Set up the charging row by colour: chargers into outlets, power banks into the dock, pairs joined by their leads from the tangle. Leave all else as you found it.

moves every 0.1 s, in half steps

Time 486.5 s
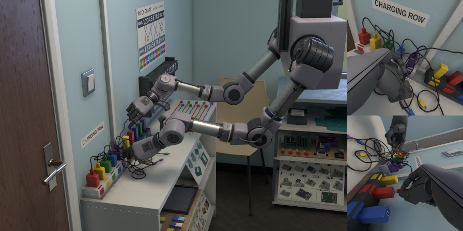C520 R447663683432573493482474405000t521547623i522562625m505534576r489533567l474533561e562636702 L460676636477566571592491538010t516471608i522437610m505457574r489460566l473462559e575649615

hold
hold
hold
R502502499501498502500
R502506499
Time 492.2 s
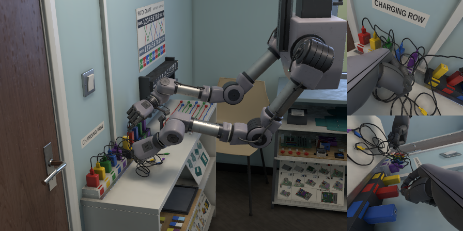C520 R447667683430570487485468406000t519554620i522567626m505535576r489533567l474533561e562637705 L460676636477566571592491538000t531450586i519465619m505456572r489460567l473463560e575649615

Lt491505497i501489505
Lt492502495i501487506
L502498499t491503496i501485506m500500501
R503496501 L502490496t492502495i501484507
R506490499 L505480490t491503496i501483507m500499502
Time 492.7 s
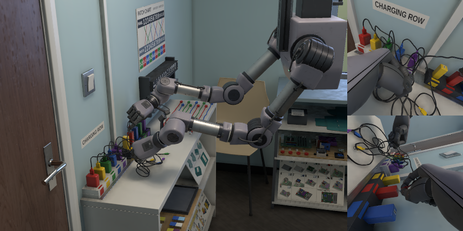C520 R447666683430570487485468406000t519554620i522567626m505535576r489533567l474533561e562637705 L460674635477566571592491538000t531451585i519465619m505457572r489461567l473463559e575649615

R510482496 L508462483t492502495i502481507m500499502
R512476497 L511448476t491503496i502480508m500499502
R515470498 L512436474t491504496i502479508m500499502
R514472496 L511440476t491503496i502478508m500500502
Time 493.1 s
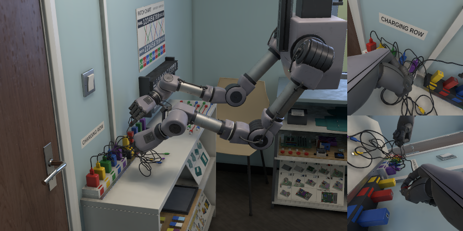C520 R450661683430570487485468406000t519554620i522567626m505535576r489533567l474533561e565639704 L462663631477566571592491538000t531450586i520463620m505456573r489461567l473463559e575650613

R508484497 L508464486t491505495m500500502
L503486493t491504496i502477508
Lt491505495i502476508
Lt491504496i502474508
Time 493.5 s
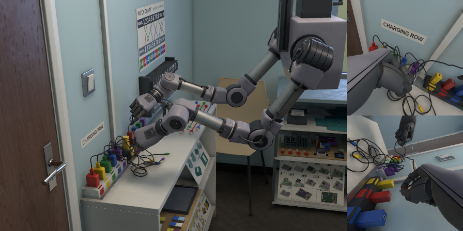C520 R451659682430570487485468406000t519554620i522567626m505535576r489533567l474533561e565639703 L463660629477566571592491538000t531450586i520462621m505456575r489461567l473463559e575650612

Lt491505495i502474508
Lt492503494i502474508
Lt491505495m500501500
Lt492504495
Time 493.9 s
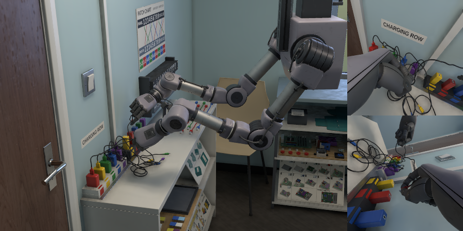C520 R451659682430570487485468406000t519554620i522567626m505535576r489533567l474533561e565639703 L463660629477566571592491538000t531450587i520459622m505456575r489461567l473463559e575650612

Li502474507
Lt496503496i501491502
Lt498502498i500501500m500500499
Li500505499
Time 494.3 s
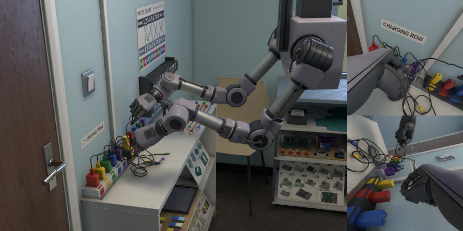C520 R451659682430570487485468406000t519554620i522567626m505535576r489533567l474533561e565639703 L463660629477566571592491538000t522455581i522436629m505457574r489461567l473463559e575650612

Li499507499
Li499507499
Li499507499
Li499507498
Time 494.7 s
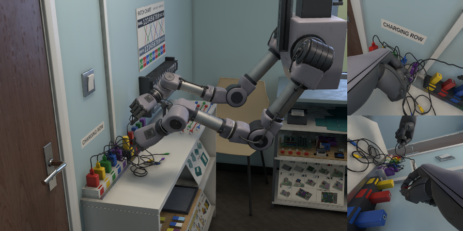C520 R451659682430570487485468406000t519554620i522567626m505535576r489533567l474533561e565639703 L463660629477566571592491538000t521455580i521444627m505457574r489461567l473463559e575650612

Li499509497
Li499507498
Lt500500501i500501500
Lt499501513i501487504
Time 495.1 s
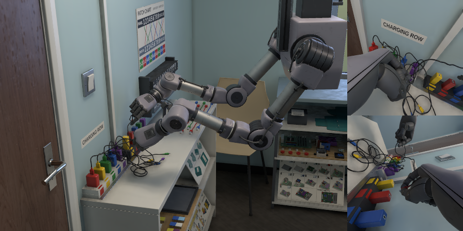C520 R451659682430570487485468406000t519554620i522567626m505535576r489533567l474533561e565639703 L463660629477566571592491538000t521455581i521450625m505457574r489461567l473463559e575650612

Lt497515535i503467505
Lt495542541i505454500
Lt495553527i504457496
hold
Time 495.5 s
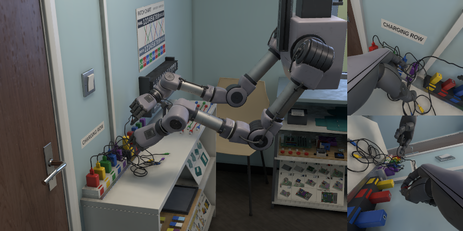C520 R451659682430570487485468406000t519554620i522567626m505535576r489533567l474533561e565639703 L463660629478566571592491538054t516500625i525405627m505457574r489461567l473463559e575650612

Lt499519499i502485496
Lt500508499i501490497
Li501494498
Li500498499
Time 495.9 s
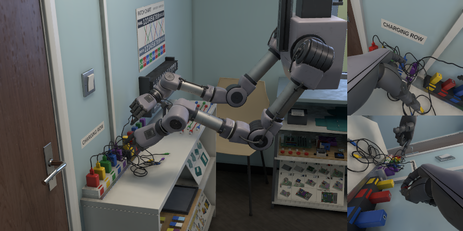C520 R451659682430570487485468406000t519554620i522567626m505535576r489533567l474533561e565639703 L463660629477566571592491538073t515513623i526394624m505457574r489461567l473463559e575650612

hold
hold
hold
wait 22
R505502497493500497500 L496504517505504492500t499494502i499508502
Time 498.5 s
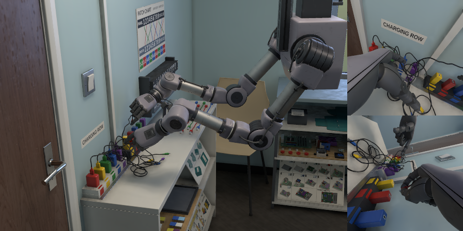C520 R451659682430570487485468406000t519554620i522567626m505535576r489533567l474533561e565639703 L463660629477566571592491538072t515513623i526395624m505457574r489461567l473463559e575650612

R510504496486498492500 L491506531509508485500t500490502i499511502
R514506496479496489500 L490506544513512480500t500488501i499513501
R517504497474496488500 L491504550516514476500t500490500i499511497
R524504492469496484500 L494500554516516473500t500491495i499510493
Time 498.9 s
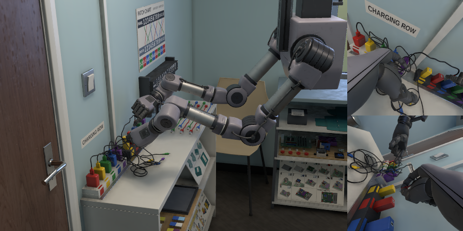C520 R454661681436572474484454413000t519554620i522567626m505535576r489533567l474533561e566641706 L462661639495561579592472527049t515498625i524412624m505457574r489461567l473463559e568646613

R525502494468494482500 L497496552516516473500t500491491i499509489
R523498495466494484500 L500490552516516473500t500490487i499509487
R525496498466494484500 L504488552516518473500t500490488i499509491
R526494500468494482500 L508484550515518474500t500490492i499509495
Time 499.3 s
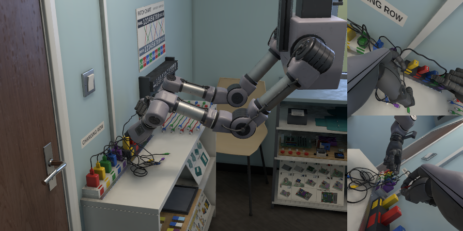C520 R460660679447571454480437425000t519554620i522567626m505535576r489533567l474533561e568642712 L463659651516550585587452511029t515484610i523425610m505457574r489461567l473463559e560639614

R528492499466492484500 L509480549513518473500t500490497i499510499
R525486503467492485500 L512476549513518473500t500493499i500505500
R525484506466492484500 L514472548513518473500i500505500
R526480507466492484500 L515470550512520474500i500504500
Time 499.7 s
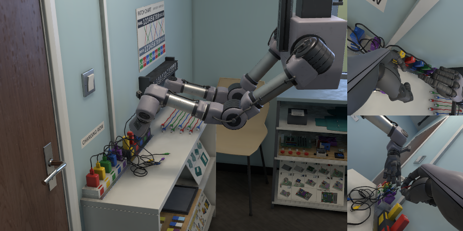C520 R466657679458563435475423441000t519554620i522567626m505535576r489533567l474533561e570643718 L466653661536536586576436495016t516476609i523433610m505457574r489461567l473463559e551630615

R527480509469492484500 L516472549511518476500t500499500
R525480510473492487500 L513482551508514483500t500498500
R521480511474492488500 L510494550505508490500t500497500
R511488507 L503500531t500498499i500503499r500499499
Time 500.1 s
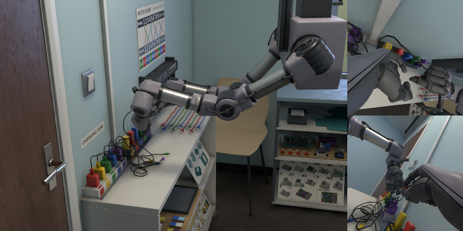C520 R471652680467553422470416455000t519554620i522567626m505535576r489533567l474533561e572644723 L469650672547526584568428485012t516473609i522436610m505457574r489460567l473463559e546622619

L500500512t501492497i500509496m500500497r500500498l500499498
R501500497 Lt500499500i500499500m500499500r500499500l500499500
Lm500500501l500500501
Lr500500501
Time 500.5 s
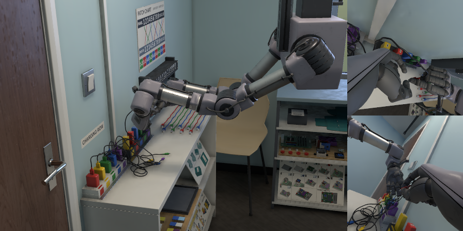C520 R471652680467553422470415456000t519554620i522567626m505535576r489533567l474533561e572644723 L469650672547526584568428485010t516471608i522436609m505456574r489459566l473462560e546622620

hold
L500500500
hold
hold
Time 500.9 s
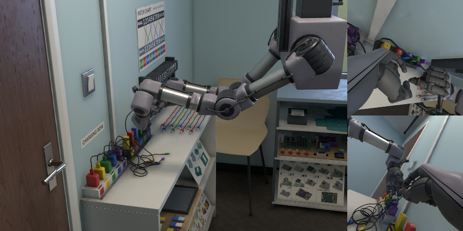C520 R471652680467553422470415456000t519554620i522567626m505535576r489533567l474533561e572644723 L469650672547527584568428485011t516472608i522436609m505457574r489460566l473462560e546622620

hold
L503502505495494503500
L509502511493486507500
L514502515492482510500
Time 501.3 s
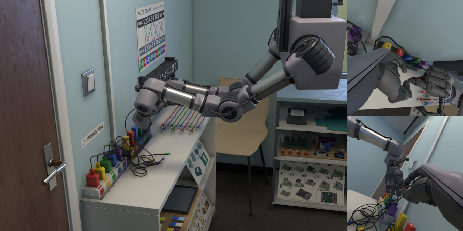C520 R471652680467553422470415455000t519554620i522567626m505535576r489533567l474533561e572644723 L470650673540531586571430492011t516472608i522435609m505457574r489460566l473462560e549625622

L514502515493482511500
L511504517
L508508521499496503500
L506506520
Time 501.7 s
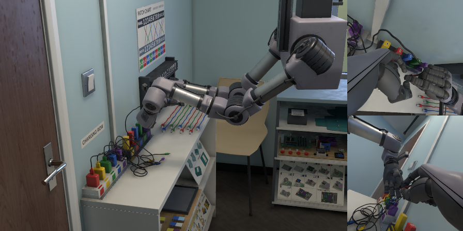C520 R471652680467553422470415455000t519554620i522567626m505535576r489533567l474533561e572644723 L472651677533535588574433498011t516472608i522435609m505457574r489460566l473462560e556631628

L506506513
L504504507
L502502503
hold
hold
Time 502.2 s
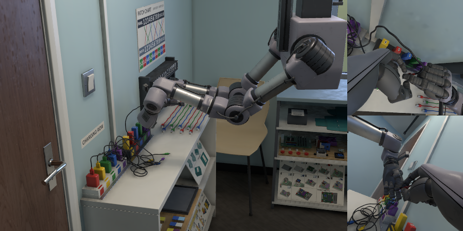C520 R471652680467553422470415455000t519554620i522567626m505535576r489533567l474533561e572644723 L473652679533535588574433498011t516472608i522435609m505457574r489460566l473462560e557631629

Lt500497500i500502500
Lt500494500i500505500
hold
Li500505500
Lt500503500i500505500
